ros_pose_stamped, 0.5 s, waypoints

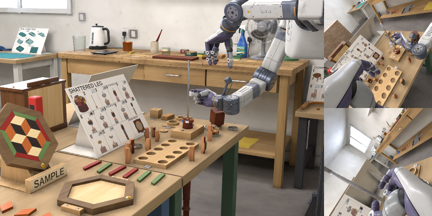R 548 -33 184, 100 0 9, 0 -100 -4, 16, tips 18 25 107, 17 69 108, 7 43 74, -10 40 66, -22 39 60. L 402 322 366, -4 -4 -100, -66 75 -1, 80, tips 15 2 124, 24 -91 126, 6 -96 125, -10 -40 67, -22 -39 60. Base. Camera 386 1975 587, 14 -96 -23, -99 -14 0
right_pose: {position: {x: 0.5476, y: -0.0325, z: 0.1838}, orientation: {x: -0.675, y: 0.013, z: -0.738, w: 0.013}}
right_gripper: {position: 0.0164}
right_thumb: {thumb_x: 0.0175, thumb_y: 0.0247, thumb_z: 0.1065}
right_index: {index_x: 0.0170, index_y: 0.0688, index_z: 0.1079}
right_middle: {middle_x: 0.0066, middle_y: 0.0434, middle_z: 0.0744}
right_ring: {ring_x: -0.0099, ring_y: 0.0401, ring_z: 0.0658}
right_little: {little_x: -0.0215, little_y: 0.0389, little_z: 0.0595}
left_pose: {position: {x: 0.4021, y: 0.3216, z: 0.3663}, orientation: {x: 0.352, y: -0.936, z: 0.013, w: 0.026}}
left_gripper: {position: 0.0803}
left_thumb: {thumb_x: 0.0151, thumb_y: 0.0018, thumb_z: 0.1243}
left_index: {index_x: 0.0239, index_y: -0.0914, index_z: 0.1255}
left_middle: {middle_x: 0.0059, middle_y: -0.0956, middle_z: 0.1253}
left_ring: {ring_x: -0.0101, ring_y: -0.0399, ring_z: 0.0665}
left_little: {little_x: -0.0216, little_y: -0.0393, little_z: 0.0600}
base: {forward: 0.0000, left: 0.0000, turn_left: 0.000}

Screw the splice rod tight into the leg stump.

right_pose: {position: {x: 0.5138, y: -0.0330, z: 0.1814}, orientation: {x: -0.675, y: 0.013, z: -0.738, w: 0.013}}
right_gripper: {position: 0.0165}
right_thumb: {thumb_x: 0.0173, thumb_y: 0.0244, thumb_z: 0.1064}
right_index: {index_x: 0.0170, index_y: 0.0688, index_z: 0.1080}
right_middle: {middle_x: 0.0066, middle_y: 0.0435, middle_z: 0.0745}
right_ring: {ring_x: -0.0099, ring_y: 0.0400, ring_z: 0.0659}
right_little: {little_x: -0.0210, little_y: 0.0392, little_z: 0.0597}
left_pose: {position: {x: 0.4295, y: 0.2545, z: 0.3533}, orientation: {x: 0.477, y: -0.842, z: 0.079, w: 0.239}}
left_gripper: {position: 0.0379}
left_thumb: {thumb_x: 0.0152, thumb_y: -0.0202, thumb_z: 0.1244}
left_index: {index_x: 0.0239, index_y: -0.0689, index_z: 0.1256}
left_middle: {middle_x: 0.0059, middle_y: -0.0724, middle_z: 0.1254}
left_ring: {ring_x: -0.0103, ring_y: -0.0399, ring_z: 0.0661}
left_little: {little_x: -0.0215, little_y: -0.0391, little_z: 0.0603}
